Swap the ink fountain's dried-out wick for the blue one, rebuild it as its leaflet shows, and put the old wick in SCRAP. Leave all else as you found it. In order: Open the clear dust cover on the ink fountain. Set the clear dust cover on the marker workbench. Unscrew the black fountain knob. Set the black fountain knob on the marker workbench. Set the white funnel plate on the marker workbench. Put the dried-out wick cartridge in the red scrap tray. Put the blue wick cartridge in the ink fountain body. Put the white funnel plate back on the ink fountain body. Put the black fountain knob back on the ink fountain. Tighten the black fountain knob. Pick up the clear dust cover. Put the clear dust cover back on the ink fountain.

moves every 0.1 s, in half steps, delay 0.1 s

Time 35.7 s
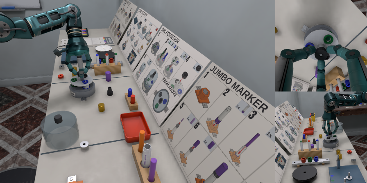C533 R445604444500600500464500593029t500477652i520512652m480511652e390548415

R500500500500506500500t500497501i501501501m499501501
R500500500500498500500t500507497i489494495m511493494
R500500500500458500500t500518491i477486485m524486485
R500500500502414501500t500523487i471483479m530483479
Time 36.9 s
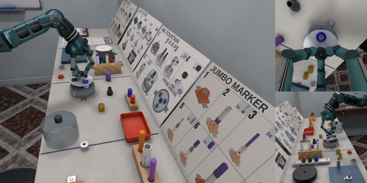C533 R445604444499600500408499461024t500479651i518510651m483510651e376557399

R500500500501490498500t500499500
R500500500500502500500t500498499i501501499m499501499
R500500500499542502500t500498499i501501499m499501499
R500500500499584502500t500498500
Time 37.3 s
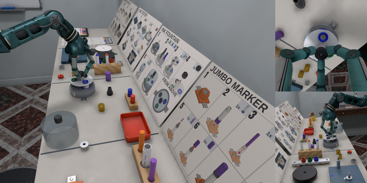C533 R445604444500600500408500462028t500477650i520511651m481511651e376557398

R500500500500604500500
R500500500498610499500i501501501m497502501
R502500501498610499500t500498501i503502501m496502501
R502500501500610500500
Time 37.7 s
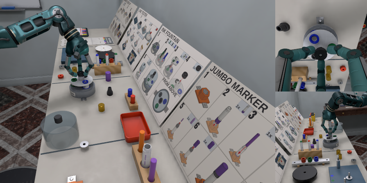C533 R445604444500600500411500546033t500475651i521512651m479512651e381554407

R500500500500610500500t500497501i502501501m497501501
R500498500497602501500t500500501i499500501m500500501
R500498500497566501500t500506501i494497501m506497501
R500500500499530502500t500501500i498499499m502499499
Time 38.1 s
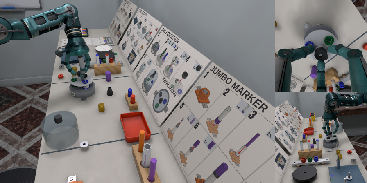C533 R445604444501600500461500592034t500475652i522513652m478513652e389549415

R500500500501510503500t500510496i486492494m514492494
R500500500500506500500t500503500i497498500m503498500
R500500500500506500500t500498501i501501501m498501501
R500498500500498500500t500508497i489494495m511494495
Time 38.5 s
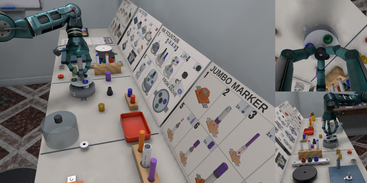C533 R445604444500600500467500594028t500477652i519511652m481511652e391548416

R500502500500458500500t500518490i477486485m523487485
R500502500500414500500t500524487i470483479m530483479
R500498500500394500500m528484481
R500498500500388500500i472484480
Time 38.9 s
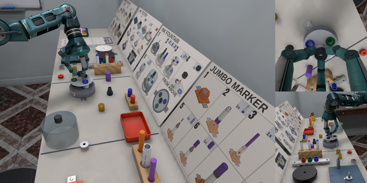C533 R445604444500600500432500573023t500480651i517510651m483510650e387551413

R500498500500388500500
R500498500501388498500
R500500500503390499500
R500498500503396499500t500517491i478487486m521488487
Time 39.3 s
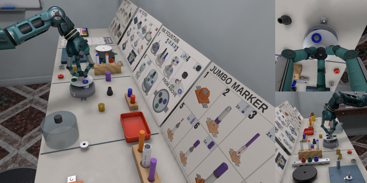C533 R445604444499600499400499499023t500480651i517510651m484510650e378556403

R500498500501432498500t500506498i492495497m508496497
R502500501501470498500t500499500i501500500m499500500
R502500501500490500500t500499500
R500500500500502500500t500498499i501501499m499500499
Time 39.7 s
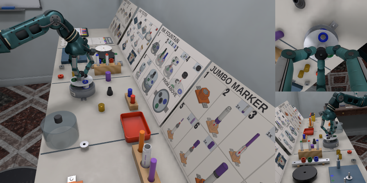C533 R445604444500600500410500457027t500478651i519511652m481511651e376557398

R500500500499542502500t500498499i501501499m499501499
R500500500499584502500t500497500
R500500500500606500500m499501500
R500500500500610500500t500499501i502501501m498501501
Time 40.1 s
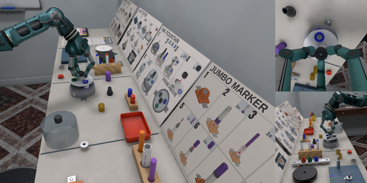C533 R445604444499600500400499507030t500475651i520512651m480511650e378556403

R500500500498610499500t500498501i503502501m497502501
R500500500498610499500t500498501i503502501m497502501
R502500501499610502500t500498501m497502501
R502500501499602502500t500501501i499500501m500500501
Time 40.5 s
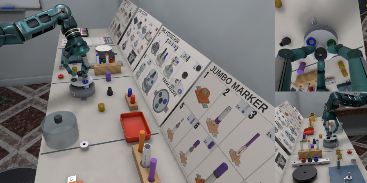C533 R445604444500600501437499578036t500473652i523513652m477513651e386551412

R500498500497566501500t500507501i494496501m506497501
R500498500499528502500t500502499i498499499m502499499
R500500500500510500500t500511496i486492494m514492494
R498500499500506500500t500501500i499500500m503498500
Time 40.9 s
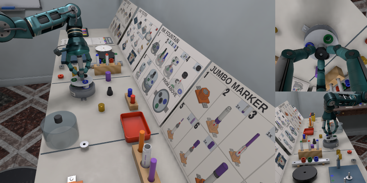C533 R445604444500600500465500594027t500478651i519511651m482511651e390548416

R498500499500506500500t500499500m499501501
R500500500499500502500t500509496i487493494m512493494
R500502500499458502500t500519490i476486484m523487485
R500500500502414501500t500517492i479488487m521488487
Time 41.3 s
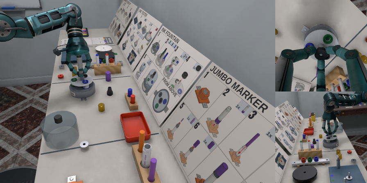C533 R445604444500600500456500590024t500479651i518510651m483510651e389549415

R498498499503392499500m519489489
R498498499501390498500t500518491i477487485m522487486
R500498500501388498500t500520490i474485483m525486484
R500500500500388500500t500522488i472484480m527484481
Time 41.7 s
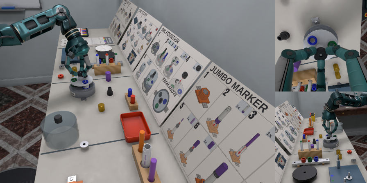C533 R445604444499600500408499539023t500480651i517510651m483510650e382554408

R500498500501390498500
R500498500501396498500t500522488
R500498500501434498500
hold
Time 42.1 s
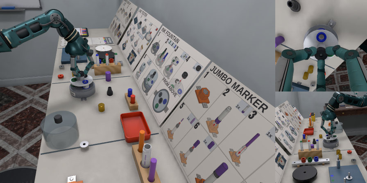C533 R445604444500600500408500462023t500480651i517510651m483510650e376557399

hold
hold
R500498500500498500500t500511495i485491492m515491492
R500498500500494500500t500501500i499500500m501500500
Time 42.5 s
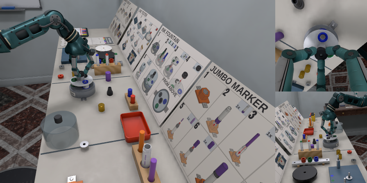C533 R445604444500600500408500460023t500480651i517510651m483510650e376557399

R500498500500492500500t500499500i501500500m499500500
R500500500500500500500t500499500i501501500m499501500
R500500500499542502500t500498499i501501499m499501499
R500500500499584502500t500498499i501501499m499501499
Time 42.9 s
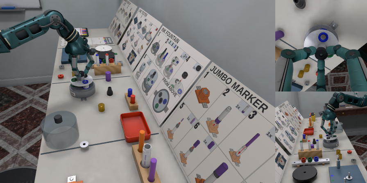C533 R445604444500600500408500462028t500478651i520511652m481511651e376557398

R500500500500604500500t500498499
R500500500500610500500t500499500i502501500m498501500
R502500501500610500500t500498501i503502501m497502501
R502500501498610499500t500497502m497502502
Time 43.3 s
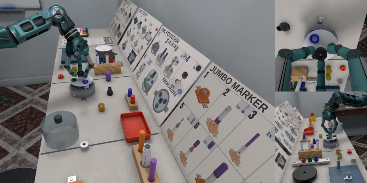C533 R445604444500600501411499546033t500475651i522512651m479512651e381554407

R500500500497610501500i502501501
R499500502499602502500t500500501i499500501m500500501
R500498500499566502500t500507501i494497501m503498501
R500498500500530500500t500505500i492496500m504498500
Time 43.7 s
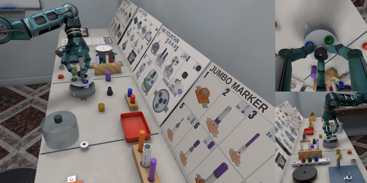C533 R445604444500600500458500591036t500474652i523513652m477513652e388550414

R500500500500510500500t500505500i496497500m504497500
R500500500499506502500t500501500i500500499m505497500
R500500500499506502500t500502499i498499499m501499499
R500502500500498500500t500511495i486492493m512493493
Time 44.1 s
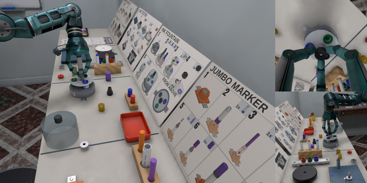C533 R445604444500600500466500594028t500478653i519511653m481511653e391548416

R500502500500458500500t500518492i477487488m520488488
R500500500500414500500t500519491i475486486m522487487
R500498500500394500500t500520490i475485484m522487486
R500498500501388498500t500522489i472484482m525486484
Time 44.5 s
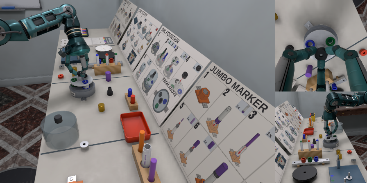C533 R445604444499600499424500566023t500480652i517510652m483510651e384552411

R500500500503388499500t500524487i470483479m528484481
R500498500503388499500t500525486i469482478m529483480
R500498500501390498500
R500498500501396498500t500519490i475486484m523487486
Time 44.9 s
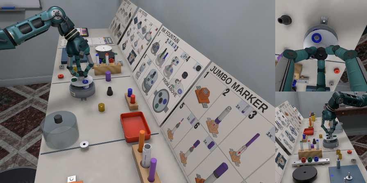C533 R445604444499600500401499488022t500480652i517510652m483510651e377557401

R500498500501432498500t500507497i491495496m508495496
R500498500501470498500t500499500i501500500m499500500
R500500500500490500500t500499500
R500500500500502500500t500498500i501501500m499501500
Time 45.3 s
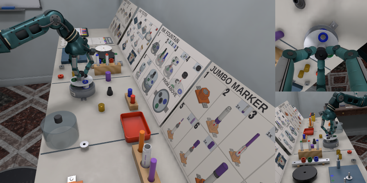C533 R445604444500600500410500457027t500478652i519511653m481511652e376557398

R500500500499542502500t500498500i501501500m499501500
R498500499499584502500t500495500i505503500m496502500
R500500500500606500500t500495500m495503500
R500500500500610500500m496502500
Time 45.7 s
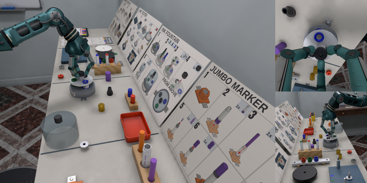C533 R445604444499600500400499507035t500474652i523513653m478513652e378556402

R501500503498610499500
R501500503498610499500
R502500501500610500500
R501500498499602502500t500503500i497498500m501499501
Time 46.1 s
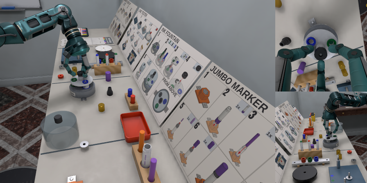C533 R445604444500600501429500571039t500472652i524514653m476514652e383553410

R501498498497566501500t500508500i495497500m506496501
R500498500499528502500m509495500
R499500502499510502500i495497500m505497500
R498500499500506500500t500499500i495497500m504498500
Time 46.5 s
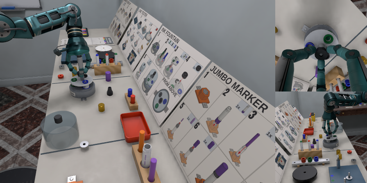C533 R445604444500600500465500594027t500478653i520511653m481511653e391548416

R498500499500506500500t500506498i493496497m507496497
R500500500500500500500t500516493i483490490m519489489
R500500500500458500500t500521490i478487486m525485484
R500500500502414501500t500519490
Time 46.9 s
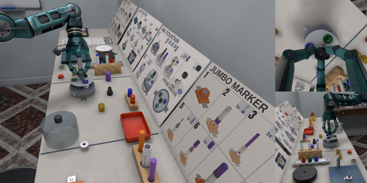C533 R445604444500600500463500593024t500479652i518510652m483510652e391548416

R500500500500392500500m523486486
R500500500500388500500t500521489i476486484m526485483
R497498501500388500500t500523488i473484481m529483480
R498500499501390498500t500525486i470483479m531481477
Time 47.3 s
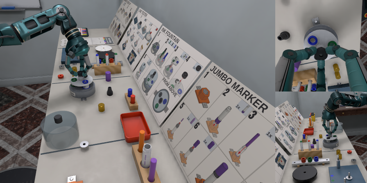C533 R445604444499600499404499529023t500480652i517510652m483510652e380555406

R498500499503388499500
R498498499503396499500t500519490i477487485m524485484
R500498500501432498500t500507497i492495496m509495496
R500498500500472500500t500499500i501500500m499500500
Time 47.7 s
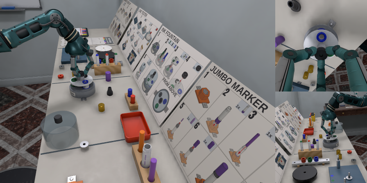C533 R445604444500600500408500461023t500480652i518510652m483510652e376557399

R500500500500490500500t500499500
R500500500500502500500t500498500i501501500m499501500
R500498500500542500500t500498500i501501500m499501500
R500496500499584502500t500494500i504503500m495503500
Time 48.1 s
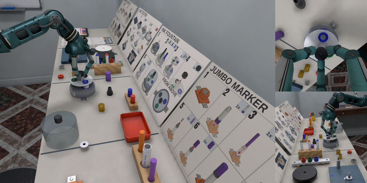C533 R445604444500600500408500462028t500477652i520511652m481511653e376557398

R500496500500604500500t500494500m494503500
R500498500500610500500t500496500
R502500501500610500500t500499500i502501500m498501500
R502500501498610499500
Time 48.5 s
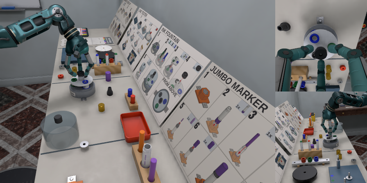C533 R445603444500600501411499546040t500471652i524514652m475514653e381554407

R500500500497610501500
R500500500499602502500t500502500i498499500m503498500
R500498500499566502500t500508500i492496500m505497500
R500498500499530502500t500510500i494497500m505497500
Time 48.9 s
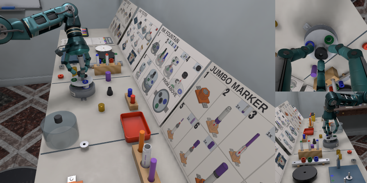C533 R445603444500600500460500592035t500474652i522513653m478513653e390549415

R500500500500510500500t500505500i495497500m505497500
R500500500500506500500t500499500i499500500m505497500
R499500502500506500500t500509496i487493494m512493494
R499502502499498502500t500519491i476486486m522487486
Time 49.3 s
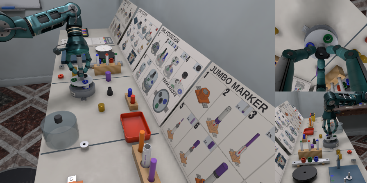C533 R445603444500600500467500594026t500478652i519511653m482511653e391548416

R500500500499458502500t500520490i476486485m522487485
R500500500502414501500m521488487
R498498499503394499500t500520490i476486485m522487486
R498498499501390498500t500522489i473484482m525486484
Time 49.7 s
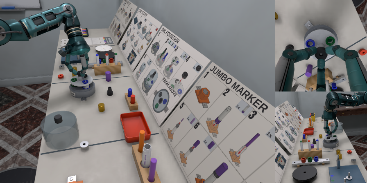C533 R445603444499600500431499573023t500480652i518510652m483510652e387551413

R500500500501388498500t500524487i471483479m528484480
R500500500501388498500t500525486i469482478m529483479
R498498499501388498500
R500498500501398498500
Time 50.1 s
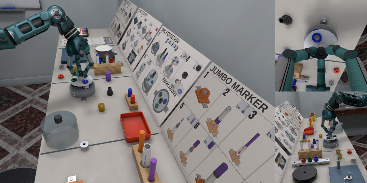C533 R445603444500600500401500488023t500480652i517510652m483510652e377557401

R500496500501436498500
R500492500500476500500
hold
Rt500523488i472483481m526485482
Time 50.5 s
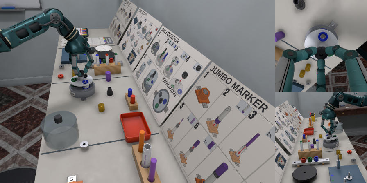C533 R445602444500600500408500460023t500480652i517510652m483510652e377557399

Rt500518491i478486486m520488487
Ri478486486
Ri478486486
Ri478486486
hold
R500502500i478486486m521488488
Ri478486486
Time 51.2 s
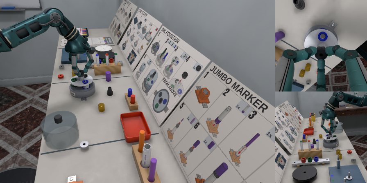C533 R445602444500600500408500460023t500480652i517510652m483510652e377557399

Ri478486486
Ri478486486
Ri478486486
R500490500i478486486
R498474499i478486486
R497466493501502498500i478486486
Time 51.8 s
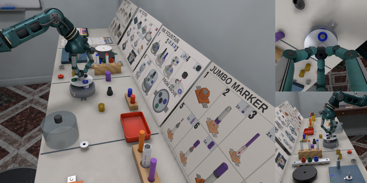C533 R445602444500600499408500460023t500480652i517510652m483510652e377557399

R491470482500504500500i478486486
R481492461500506500500i478486486
R471522440500510500500i478485486
R460544423499514502500t500519491i477485485m522487487
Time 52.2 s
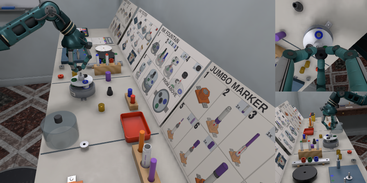C533 R442597438501600500407501464023t500480652i517510652m483510652e371559394

R457550416500516500500t500518491i478485486m520487488
R459554417500516500500i478485486m520487488
R462556424500514500500i478485486m520487488
R472560445500510500500i478485486m520487488
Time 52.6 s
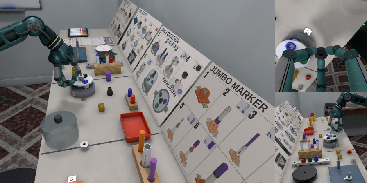C533 R433608421500600500403500475023t500480652i517510652m483510652e357560385

R486568471i478485486m520487488
R495564489498502499500i478485486m520487488
R498546496t500519491i477484485m522486487
R500528500t500522489i474483482m525485484
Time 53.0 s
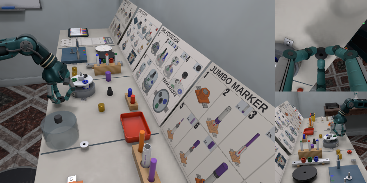C533 R430621415500600500402500478023t500480652i517510652m483510652e353560383

R500520500t500518491i479485486m520487488
R500512500500500500500i479485486m520487488
Ri479485486m520487488
Ri479485486m520487488
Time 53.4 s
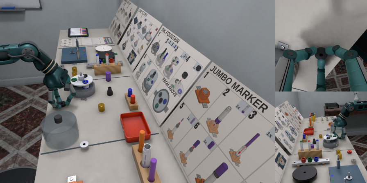C533 R430625415500600500402500478023t500480652i517510652m483510652e353560383

Ri479485486m520487488
Ri479485486m520487488
Rt500509496i489492494m511493495
Rt500499500i499500500m501500500
Ri501500500m499500500
Rt500499500i501501500m499501500
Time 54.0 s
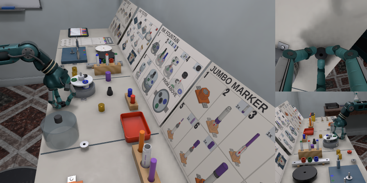C533 R430625415500600500402500478026t500478652i518511652m482511652e353560383

Rt500499500i501501500m499501500
Rt500498500i502501500m498501500
Rt500492500i507504500m493504500
Rt500493500
hold
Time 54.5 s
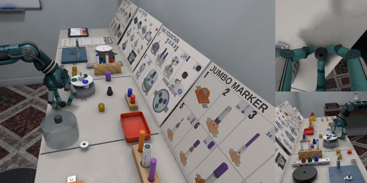C533 R430625415500600500402500478037t500473652i523513652m477513652e353560383

Ri502501500m498501500
hold
hold
R500484500t500502500i497498499m503498499
R500464500t500511497i486492495m514492495
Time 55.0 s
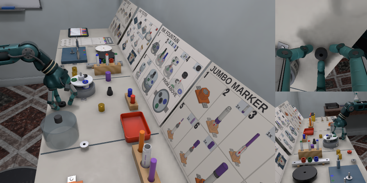C533 R430624415500600500402500478043t500470652i526515652m474515652e353560383

R502446504500502500500t500503499i495497498m505497498
R505434511t500511496i486492494m514492494
R514432529500508500500t500495502i507504503m493504503
R526436548499514502500
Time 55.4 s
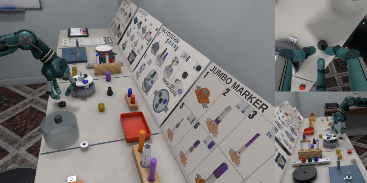C533 R431611417501600500402501481020t500479650i515509648m485509648e356560384

R534442568499518502500
R541446580500520500500
R541450580500522500500
R537454575500520500500
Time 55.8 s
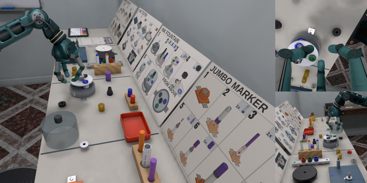C533 R440599433501600500400501496039t500472652i524514652m476514652e370559395

R529472560502516501500
R522492546502512501500
R514524526500508500500
R507550512
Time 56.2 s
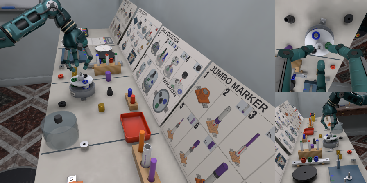C533 R445598444500600500400500506039t500472652i524514652m476514652e378556403

R501554503
R500542500
R500528500
R500518500500500500500
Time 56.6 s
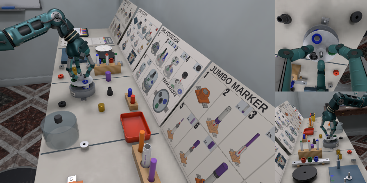C533 R445607444500600500400500506039t500472652i524514652m476514652e378556402

R500510500
hold
hold
Rt500503500i498499500m502499500
Rt500508500i493496500m507496500
